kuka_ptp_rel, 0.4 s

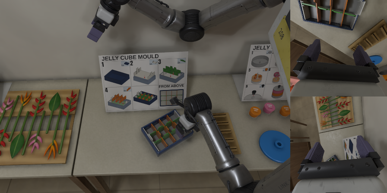R joints 43 11 -16 90 26 -90 14, 672 -174 459, 57 24 -78, 17 -97 -17, 94. L joints 9 17 -58 111 17 -101 12, 275 35 170, 0 0 -100, -77 -64 0, 94. Torso joints 636. Base. Camera 383 464 960, 10 -58 -81, -99 -14 -2

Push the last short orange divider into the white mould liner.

END
